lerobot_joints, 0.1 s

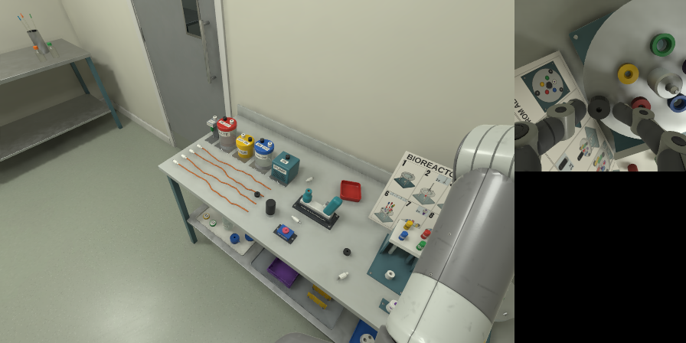R joints 10 46 -42 91 17 67 148, 525 -380 176, 0 0 -100, -65 76 0, 29, tips 0 -28 177, 30 125 157, 0 24 179, -30 125 157. Torso joints 788. Base. Camera 17 179 879, 67 20 -71, 28 -96 0
{"j1.pos": 10.1, "j2.pos": 46.4, "j3.pos": -42.4, "j4.pos": 90.7, "j5.pos": 17.1, "j6.pos": 67.2, "j7.pos": 147.8, "grip.pos": 19, "thumb_x.pos": 0.0, "thumb_y.pos": -28.0, "thumb_z.pos": 176.8, "index_x.pos": 30.3, "index_y.pos": 125.0, "index_z.pos": 156.7, "middle_x.pos": 0.0, "middle_y.pos": 24.1, "middle_z.pos": 178.8, "ring_x.pos": -30.3, "ring_y.pos": 124.9, "ring_z.pos": 156.8, "t1.pos": 787.9, "forward.pos": 0.0, "left.pos": 0.0, "turn_left.pos": 0.0}

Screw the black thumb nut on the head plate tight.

{"j1.pos": 14.3, "j2.pos": 43.7, "j3.pos": -35.7, "j4.pos": 90.7, "j5.pos": 11.6, "j6.pos": 65.0, "j7.pos": 125.1, "grip.pos": 23, "thumb_x.pos": 0.0, "thumb_y.pos": -30.1, "thumb_z.pos": 175.8, "index_x.pos": 30.3, "index_y.pos": 125.3, "index_z.pos": 156.4, "middle_x.pos": 0.0, "middle_y.pos": 27.6, "middle_z.pos": 178.7, "ring_x.pos": -30.3, "ring_y.pos": 125.3, "ring_z.pos": 156.5, "t1.pos": 787.8, "forward.pos": -0.1, "left.pos": 0.0, "turn_left.pos": 0.0}
